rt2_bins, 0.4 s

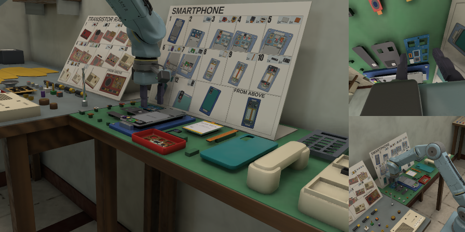R 625 4 28, 1 0 -100, 100 0 1, 49. Camera 104 -597 222, 70 66 -28, 69 -72 4

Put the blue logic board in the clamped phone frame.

0 128 128 123 128 128 128 80
